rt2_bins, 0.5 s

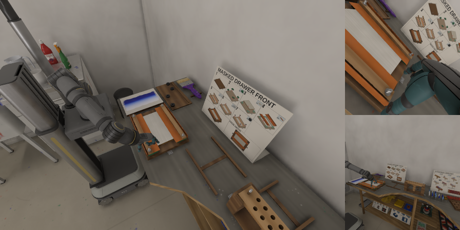R 286 -448 81, 2 0 -100, 100 1 2, 58, tips 13 -9 104, 12 88 104, 6 36 62. Base. Camera 228 -887 703, 28 65 -71, 89 -45 -5

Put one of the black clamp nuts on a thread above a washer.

0 169 180 137 128 128 152 165 128 140 128 128 117 128 128 128 128 128 128 128
